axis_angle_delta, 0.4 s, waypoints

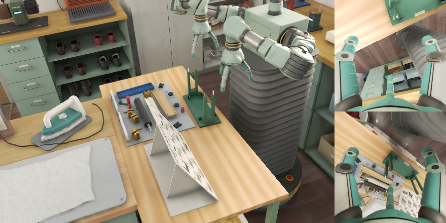R 360 -130 1156, 0 0 -100, 0 100 0, 142, tips 0 -82 147, 71 41 147, -71 41 147. L 400 212 1154, 0 0 -100, 0 -100 0, 142, tips 0 82 147, 71 -41 147, -71 -41 147. Base. Camera 1072 1207 1875, -27 -76 -59, -91 40 -9

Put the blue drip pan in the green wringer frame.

right position: 0.0 -0.1 0.0; rotation: 0.91 -0.39 0.12 0.1
left rotation: 0.74 -0.67 -0.02 0.1
base: -0.3 -5.4 11.2
